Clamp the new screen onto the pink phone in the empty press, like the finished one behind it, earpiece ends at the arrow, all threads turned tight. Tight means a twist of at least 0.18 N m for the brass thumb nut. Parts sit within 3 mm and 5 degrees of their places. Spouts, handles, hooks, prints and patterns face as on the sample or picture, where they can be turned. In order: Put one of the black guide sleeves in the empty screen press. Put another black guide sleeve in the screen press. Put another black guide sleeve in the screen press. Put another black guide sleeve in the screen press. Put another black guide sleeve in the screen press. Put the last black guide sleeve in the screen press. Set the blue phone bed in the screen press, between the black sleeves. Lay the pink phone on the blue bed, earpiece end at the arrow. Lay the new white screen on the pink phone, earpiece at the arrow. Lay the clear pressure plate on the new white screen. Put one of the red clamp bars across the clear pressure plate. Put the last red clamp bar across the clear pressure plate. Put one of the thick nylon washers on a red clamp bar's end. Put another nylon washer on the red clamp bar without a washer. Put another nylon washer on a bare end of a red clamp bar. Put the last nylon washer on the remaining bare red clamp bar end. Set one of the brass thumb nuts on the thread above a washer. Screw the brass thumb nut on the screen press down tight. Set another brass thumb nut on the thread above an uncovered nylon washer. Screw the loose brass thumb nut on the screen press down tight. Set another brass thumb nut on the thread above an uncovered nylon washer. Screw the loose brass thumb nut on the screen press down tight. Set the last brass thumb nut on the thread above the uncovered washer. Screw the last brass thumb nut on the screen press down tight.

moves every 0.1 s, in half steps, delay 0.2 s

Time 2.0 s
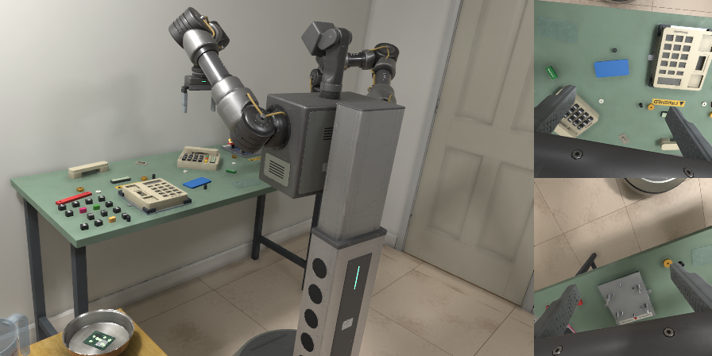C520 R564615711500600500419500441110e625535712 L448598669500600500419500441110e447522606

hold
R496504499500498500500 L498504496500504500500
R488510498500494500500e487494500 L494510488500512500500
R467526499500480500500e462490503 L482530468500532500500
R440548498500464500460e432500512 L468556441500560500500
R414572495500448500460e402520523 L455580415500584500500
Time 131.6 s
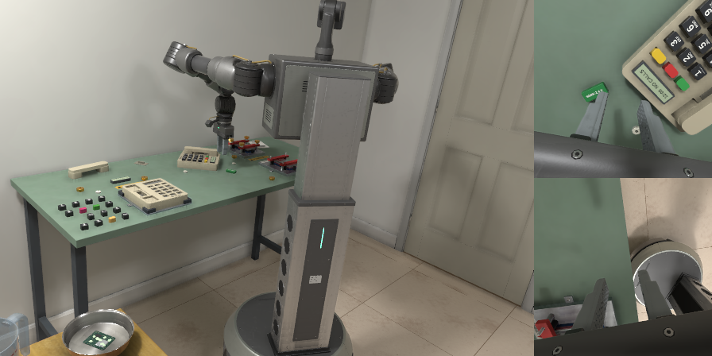C520 R589654760500600500576500435038e642558770 L462656727501600500448501585038e413554699

L380510439500510502500e440518366
L408526453500510500500e464524406
L439544470
L470544487
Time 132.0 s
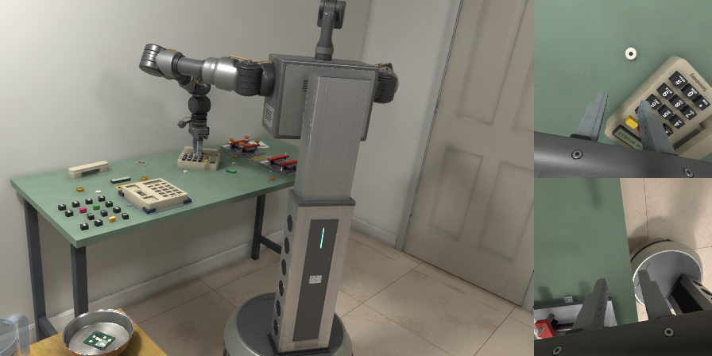C520 R589654760500600500576500435038e642558770 L437657714500600500454500589038e401558674

L489532497
L500516500
L502506500500500502500
hold
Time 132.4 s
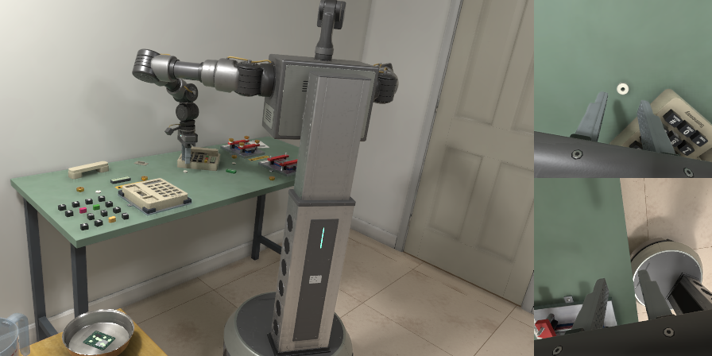C520 R589654760500600500576500435038e642558770 L431665712501600500455500590038e400561671

hold
hold
L500510500
L500520498
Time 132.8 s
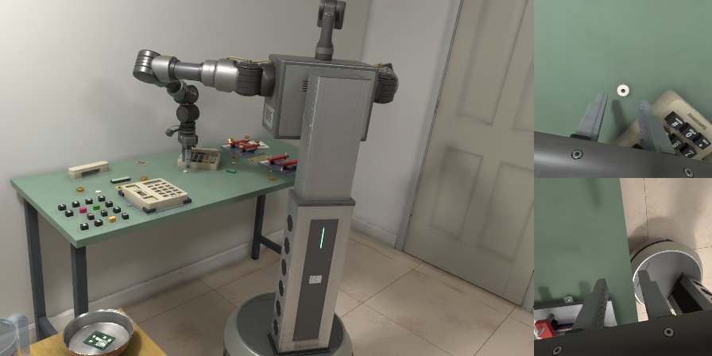C520 R589654760500600500576500435038e642558770 L432665711500600500455500590038e401561672

L500530498
L500534500
L500534500e503526503
L500528500e502526500
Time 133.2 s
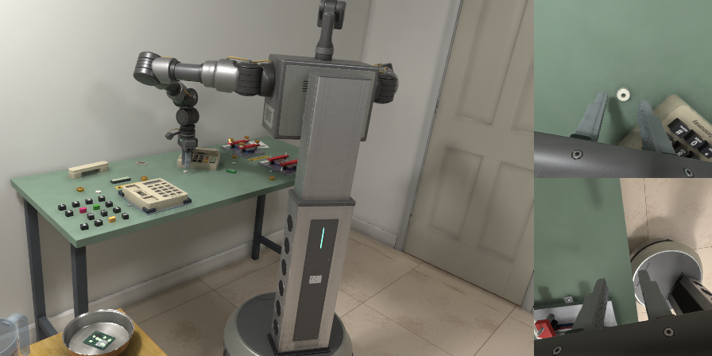C520 R589654760500600500576500435038e642558770 L432670711500600500455500590038e401564673

L500520500
L500512500500500500474
L500506500
hold
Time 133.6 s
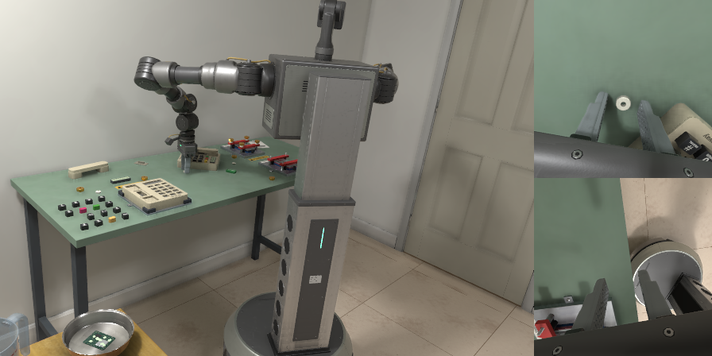C520 R589654760500600500576500435038e642558770 L431675711500600500455500590038e401568673

L500502500
hold
hold
L500500500500500500493
L500500500500500500504
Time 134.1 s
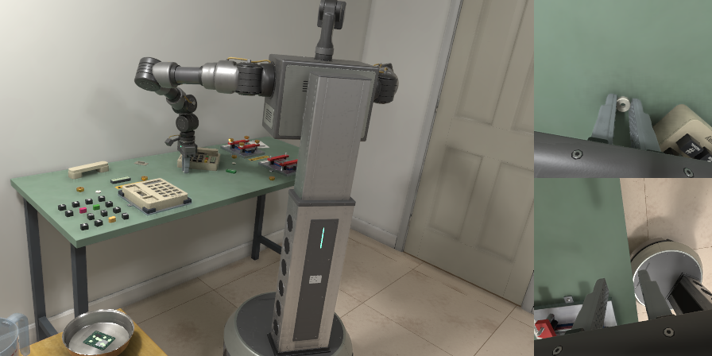C520 R589654760500600500576500435038e642558770 L431675711500600500455500590017e401568673

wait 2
L500494500
L502482500
L509458502
L522436505
L553422514
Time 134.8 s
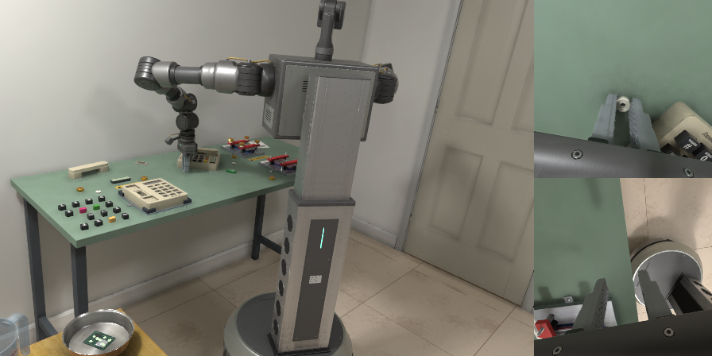C520 R589654760500600500576500435038e642558770 L432671711500600500455500590017e401566672

L586422522
L615442531498502500500
L628466534e556480626
L634486535
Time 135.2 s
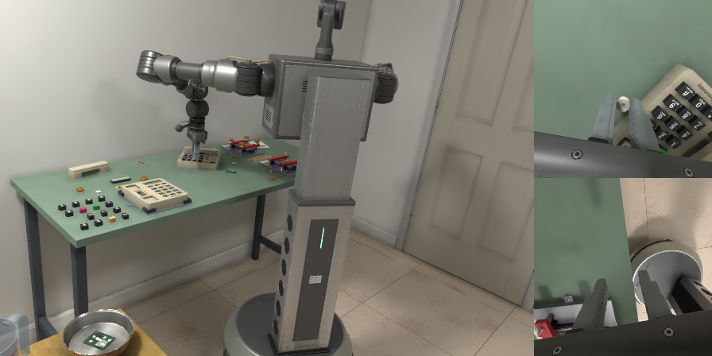C520 R589654760500600500576500435038e642558770 L447657715500600500456500590017e404561683

L637494536500502498500
L638500534
L640500533e612506621
L638500534
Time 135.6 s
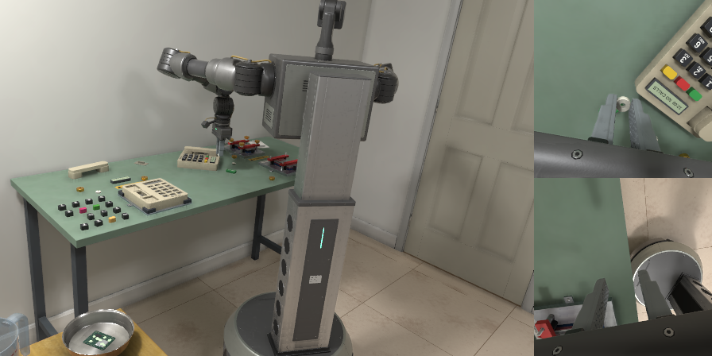C520 R589655760500600500576500435038e642558770 L474655722500600499457500590017e421561709

R500500500 L639500536e632498599
L637500536500502500500e639484589
L636500534e642480574
L636498534
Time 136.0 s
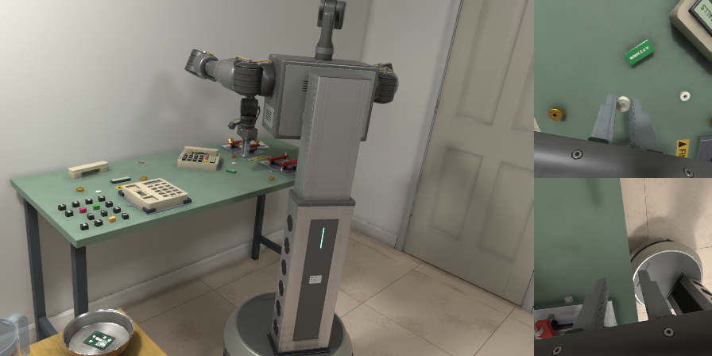C520 R589654760500600500576500435038e642558770 L501655729500600499457501590017e447560730

L634498533
L626502533
L608510529502502500500
L575516519
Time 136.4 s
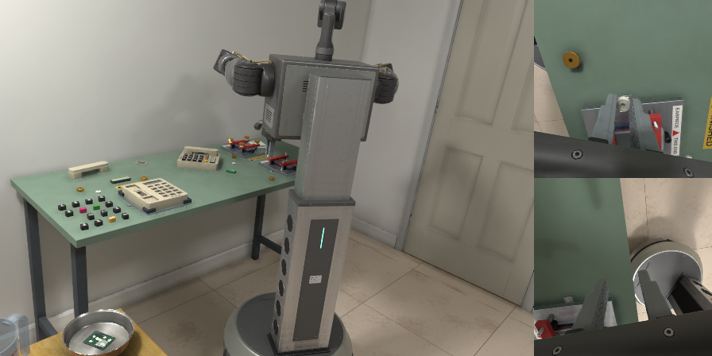C520 R589655760500600500576500435038e642558770 L527655736500600499458501591017e473560739

L544518510
L516514504
hold
hold
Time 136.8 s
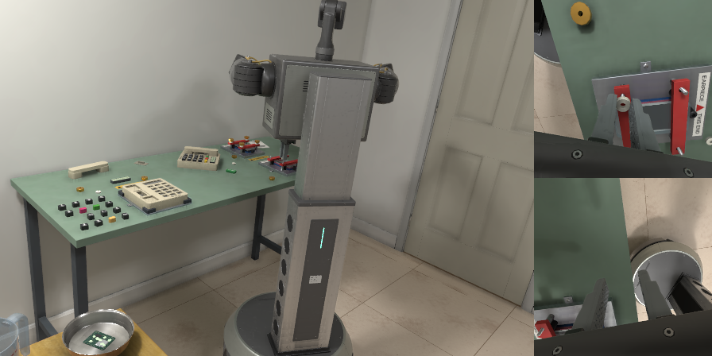C520 R589655760500600500576500435038e642558770 L539659739500600500458500591017e484563740

hold
hold
L500500500
L500504500
L500508500
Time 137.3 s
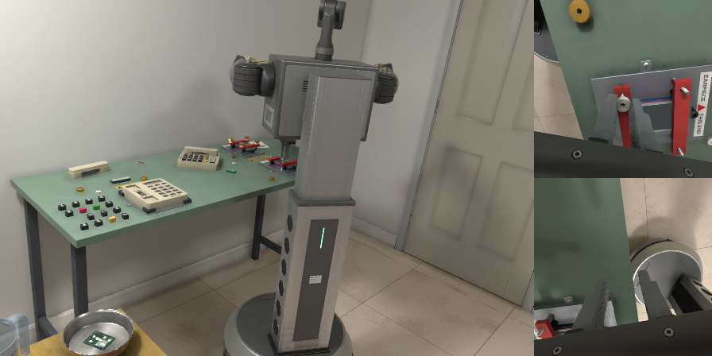C520 R589655760500600500576500435038e642558770 L538659739500600500458500591017e484563740

L500510498
L500510498
L500510500
L500510500
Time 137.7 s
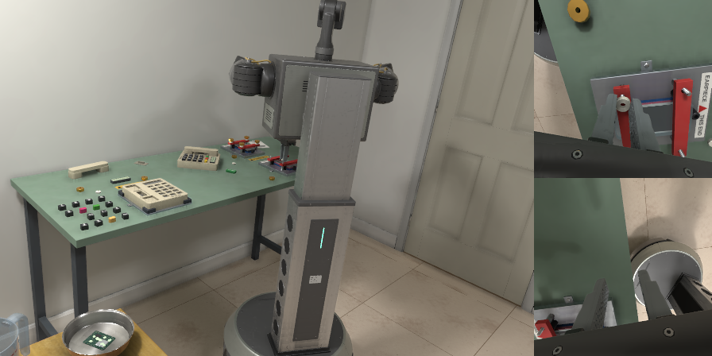C520 R589655760500600500576500435038e642558770 L538660739500600500458500591017e484565740

L500510500
L500510500
L500510500e500500500
L500508500
